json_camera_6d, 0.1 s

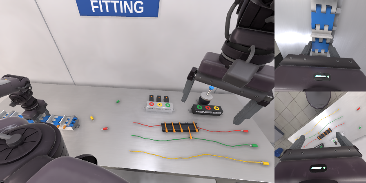R 178 38 290, 0 73 69, -82 -39 41, 110. L -561 169 716, 0 73 69, 9 -68 72, 56. Base. Camera 670, 0 -72 -69
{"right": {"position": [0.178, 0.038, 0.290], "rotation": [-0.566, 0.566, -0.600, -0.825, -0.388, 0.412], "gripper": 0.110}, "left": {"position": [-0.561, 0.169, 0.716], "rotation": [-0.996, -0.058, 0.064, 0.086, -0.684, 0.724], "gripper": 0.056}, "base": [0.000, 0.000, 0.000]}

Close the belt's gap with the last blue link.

{"right": {"position": [0.178, 0.038, 0.290], "rotation": [-0.566, 0.566, -0.600, -0.825, -0.388, 0.412], "gripper": 0.110}, "left": {"position": [-0.561, 0.170, 0.716], "rotation": [-0.996, -0.058, 0.065, 0.087, -0.683, 0.725], "gripper": 0.068}, "base": [0.000, 0.000, -0.001]}
